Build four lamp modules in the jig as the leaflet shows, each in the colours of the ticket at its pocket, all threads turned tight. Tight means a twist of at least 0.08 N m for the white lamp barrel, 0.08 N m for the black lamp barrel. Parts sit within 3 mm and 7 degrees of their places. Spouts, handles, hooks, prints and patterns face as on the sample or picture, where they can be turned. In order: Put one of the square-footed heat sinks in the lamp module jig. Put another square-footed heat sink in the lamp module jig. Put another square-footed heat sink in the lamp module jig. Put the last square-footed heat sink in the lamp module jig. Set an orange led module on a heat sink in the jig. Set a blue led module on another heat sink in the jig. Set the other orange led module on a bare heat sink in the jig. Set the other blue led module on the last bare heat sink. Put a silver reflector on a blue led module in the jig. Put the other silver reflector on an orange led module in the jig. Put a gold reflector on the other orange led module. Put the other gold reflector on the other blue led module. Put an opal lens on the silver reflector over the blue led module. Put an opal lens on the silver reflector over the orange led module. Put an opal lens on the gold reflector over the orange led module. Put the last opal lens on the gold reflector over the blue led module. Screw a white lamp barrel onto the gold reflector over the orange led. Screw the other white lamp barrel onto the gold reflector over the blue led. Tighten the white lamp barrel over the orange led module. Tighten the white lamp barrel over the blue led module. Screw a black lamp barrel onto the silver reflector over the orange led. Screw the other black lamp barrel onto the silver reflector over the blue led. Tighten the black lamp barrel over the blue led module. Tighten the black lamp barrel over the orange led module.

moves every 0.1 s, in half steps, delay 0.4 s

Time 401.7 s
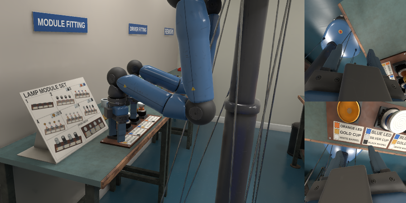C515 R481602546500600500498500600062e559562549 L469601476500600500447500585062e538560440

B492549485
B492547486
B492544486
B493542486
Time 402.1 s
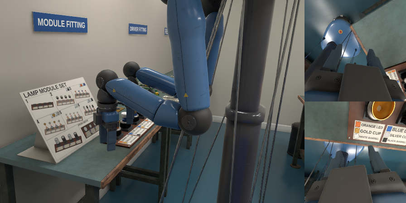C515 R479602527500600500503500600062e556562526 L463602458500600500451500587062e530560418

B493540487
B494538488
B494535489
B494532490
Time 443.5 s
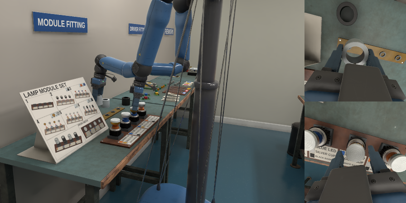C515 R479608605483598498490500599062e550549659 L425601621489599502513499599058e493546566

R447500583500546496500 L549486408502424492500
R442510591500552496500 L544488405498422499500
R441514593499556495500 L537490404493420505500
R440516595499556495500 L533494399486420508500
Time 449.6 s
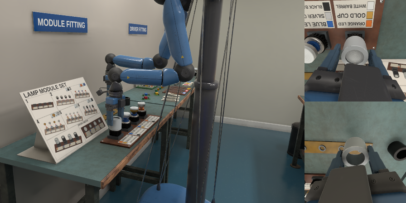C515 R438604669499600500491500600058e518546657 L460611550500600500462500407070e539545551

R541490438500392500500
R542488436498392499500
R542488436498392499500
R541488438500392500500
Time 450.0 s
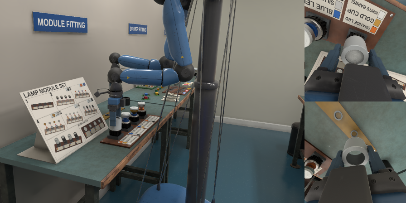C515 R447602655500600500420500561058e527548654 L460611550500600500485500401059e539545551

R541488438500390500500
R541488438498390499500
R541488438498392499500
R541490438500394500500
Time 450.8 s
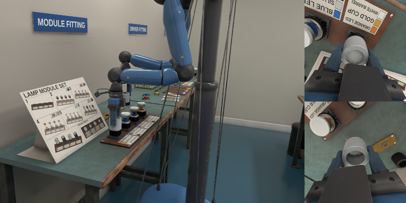C515 R465597627500600500446500416058e540549653 L460611550500600500485500401059e539545551

R534496446500432500500
R530498457498446499500
R524498467498460499500
R515498479500474500500
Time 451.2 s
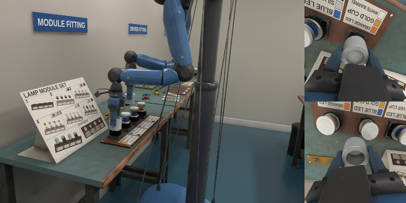C515 R474595614500600500513500401058e542549653 L460611550500600500485500401059e539545551

R508498486500484500500
hold
hold
R500500500500500500500
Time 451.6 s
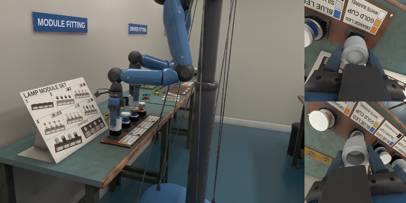C515 R479595606500600500544500410058e543549653 L460611550500600500485500401059e539545551

hold
R500502500 L500498500500502500500
R500512500 L500500500500516500500
R500526500 L500500500500534500500
R499538502 L500502500500566500500
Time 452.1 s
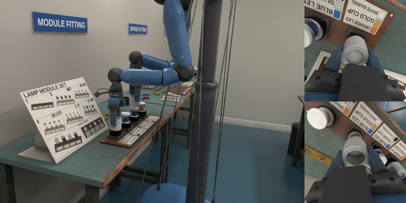C515 R480595605500600500547500412058e542549653 L460611550500600500485500401059e539545551

R499542502 L500502500500596500500
R500542500 L500502500500608500500
R500540500 L500502500500608500500
R500532500 L500502500500610500500
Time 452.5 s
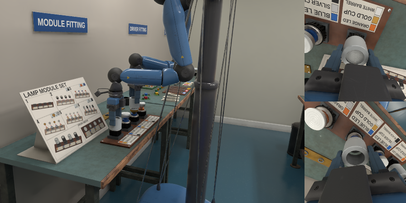C515 R479600605500600500547500412058e543549653 L460611550500600500458500409059e539545551

R500522500 L500502500500610500500
R500514500 L498502499500608500500
R500508500500502500500 L498502499500608500500
R500506500500516500500 L498502499499610502500
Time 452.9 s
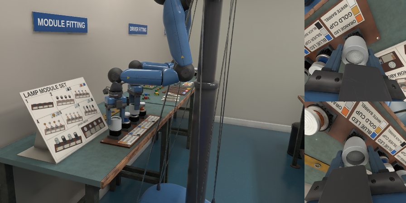C515 R479609606500600500547500412058e543549654 L460611551500600500405500469059e539545551

R500506500500536500500 L498502499499610502500
R500506500500566500500 L498502499499610502500
R500506500500594500500 L498502499499610502500
R500506500500608500500 L498502499499610502500
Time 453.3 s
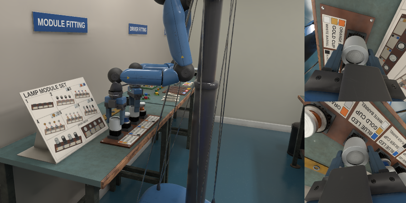C515 R479611605500600500543500410058e543549653 L460611551500600500413500549059e539545551

R500506500500610500500 L498502499499608502500
R501506498500612500500 L498502499499608502500
R501506498500612500500 L498502499500610500500
R501506498500610500500 L498502499500610500500
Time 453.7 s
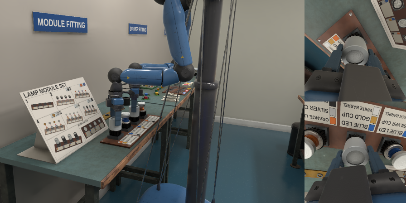C515 R479611606500600500481500402058e543549653 L460611550500600500478500598059e539545551

R501506498500610500500 L498502499499610502500
R501506498500610500500 L498502499499610502500
R501506498500612500500 L498502499500610500500
R501506498500612500500 L498502499500610500500
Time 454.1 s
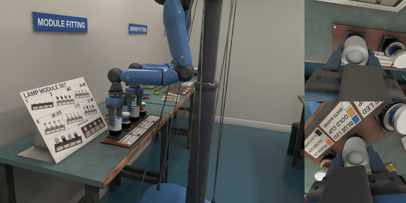C515 R479611606500600500414500448058e543549653 L460611550500600500557500582059e539545551

R500506500500610500500 L500502500502610501500
R500506500500610500500 L500502500502610501500
R500506500500612500500 L499502502500610500500
R498506499500612500500 L499502502500608500500
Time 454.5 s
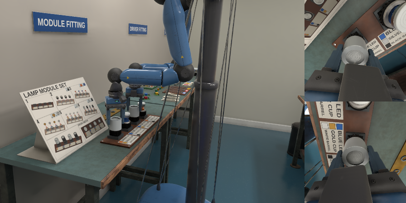C515 R479611606500600500404500529058e543549653 L460612550500600500599500513059e539545551

R498506499500610500500 L498502499502608501500
R498506499500610500500 L498502499502610501500
R498506499498612499500 L500502500500602500511
R498506499500612500500 L500502500500564500500
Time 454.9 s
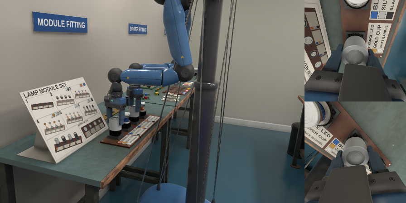C515 R480611606500600500457500590058e543549653 L460612550500600500576500435059e539545551

R500506500500610500500
R499506502499610502500 L498500499
R499506502500612500500 L497498501500500500500
R499506502500612500500
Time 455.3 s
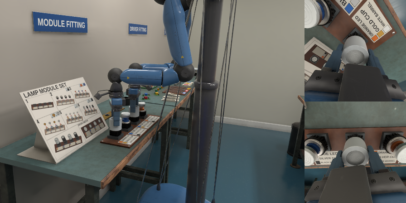C515 R480611605500600500538500593058e543549653 L460612550500600500518500402068e539545551

R499506502499610502500 L500500500
R499506502500610500500
R499506502500612500500
R501506503499612502500
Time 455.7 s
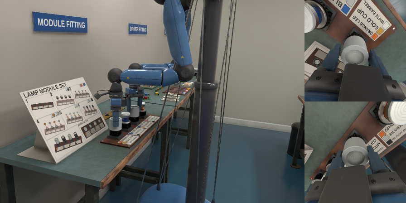C515 R479611605500600500594500535058e543549653 L460612550500600500516500401070e539545551

R501506503500604500511
R501506503500564500500
hold
R502506501500504500500
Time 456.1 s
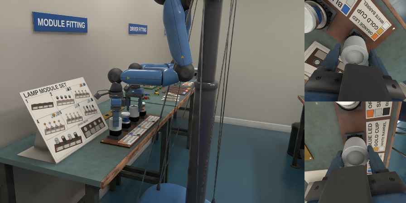C515 R479611605500600500589500454058e543549653 L460612550500600500516500401070e539545551

hold
hold
R500498500
L500500500
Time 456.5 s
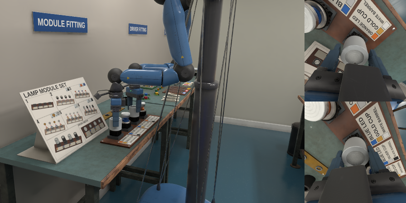C515 R480612605501600500572500431069e543549653 L460612550500600500516500401070e539545551

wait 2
R500500500500484500500 L500500500500484500500
R500500500500464500500 L500500500500464500500
R500500500500434500500 L500500500500432500500
R500500500500406500500 L500500500500406500500
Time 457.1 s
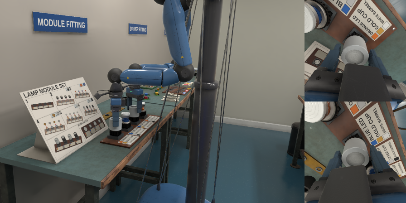C515 R480612605500600500572500431069e543549653 L460612550500600500516500401070e539545551

R500500500500394500500 L500500500500394500500
R500500500499390502500 L500500500500392500500
R500500500500390500500 L500500500500392500500
R500500500500392500500 L500500500500390500500
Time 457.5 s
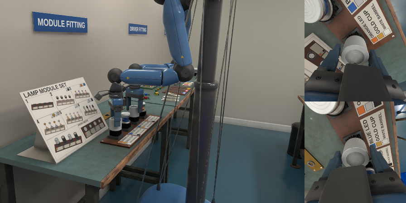C515 R479612605500600500593500462069e543549653 L460612550500600500552500415070e539545551

R500498500500392500500 L500500500500390500500
R500498500500392500500 L500498500500392500500
R500500500500390500500 L500498500500392500500
R500500500500390500500 L502500501500392500500
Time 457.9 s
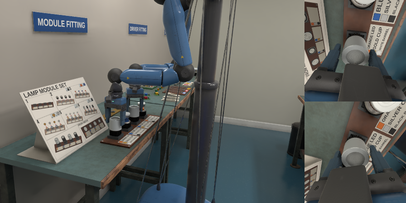C515 R479612605500600500590500543069e543549654 L460612550500600500598500480070e539545551

R500500500500392500500 L502500501500390500500
R500500500500392500500 L500500500502390501500
R500500500500392500500 L498500499502392501500
R500500500500392500500 L500500500501392498500
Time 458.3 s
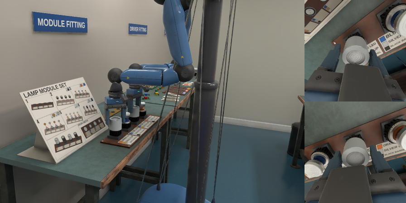C515 R479612605500600500530500596069e543549654 L460612550500600500581500559070e539545551

R500500500500390500500 L500500500501390498500
R500500500500390500500 L500500500500392500500
R500500500502392501500 L500500500500392500500
R500500500501392503500 L500498500500392500500
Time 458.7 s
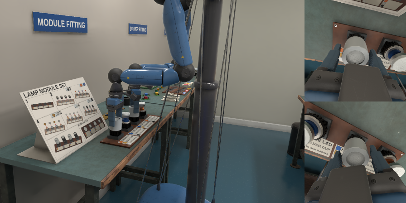C515 R479612605500600500450500587069e543549654 L460612550499600500512500599070e539545551

R500498500500390500500 L500498500500390500500
R502498501500390500500 L500500500500390500500
R500500500500392500500 L500500500500392500500
R500500500500392500500 L500500500502392501500
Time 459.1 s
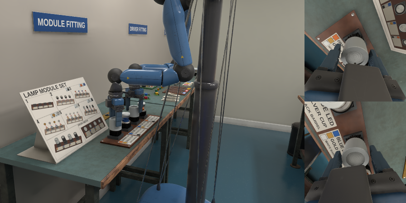C515 R479612605500600500402500522069e543549654 L460612550500600500435500576070e539545551

R500500500500392500500 L500500500502390501500
R500500500500392500500 L502500501500390500500
R500500500500390500500 L500500500500392500500
R500500500500390500500 L500500500500392500500
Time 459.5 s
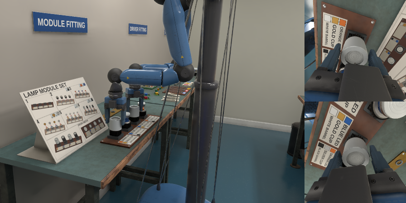C515 R479612605500600500418500443069e543549653 L460612550500600500400500503070e539545551

R500500500500392500500 L500500500500390500500
R500498500500398500478 L500498500500398500478
R500498500499432502500 L500498500500434500500
R500500500499472502500 L500500500500472500500
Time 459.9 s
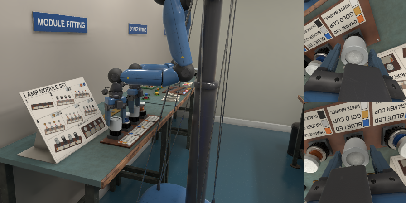C515 R479612605500600500487500401069e543549653 L460612550500600500430500429070e539545551

R502500501500492500500 L500500500500492500500
hold
R500500500
hold
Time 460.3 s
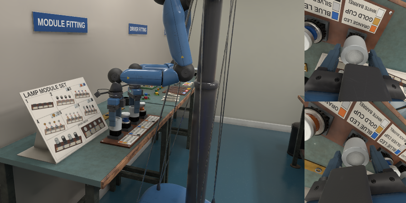C515 R479612605500600500546500411060e543549654 L460612550500600500483500401060e539545551

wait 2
R500500500500516500500 L500500500500516500500
R500500500500538500500 L500500500500536500500
R500500500500566500500 L500500500500566500500
R500500500500592500500 L500500500500592500500
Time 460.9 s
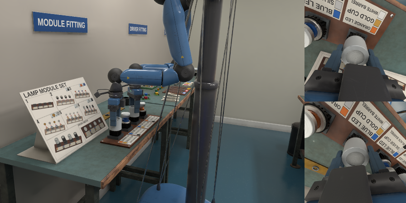C515 R479612606500600500547500412059e543549654 L460612550500600500485500401059e539545551

R500500500500604500500 L500500500500604500500
R500500500500608500500 L500500500500608500500
R500500500498608499500 L500500500498608499500
R500500500498606499500 L501500498498606499500
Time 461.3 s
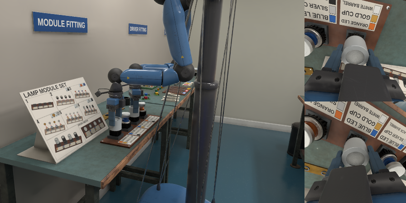C515 R479612606500600500511500401059e543549654 L460612550499600500450500413059e540545551

R500500500500606500500 L501500498500606500500
R500500500500606500500 L499500497500606500500
R500500500498606499500 L498500499498608499500
R500500500498608499500 L498500499497608501500
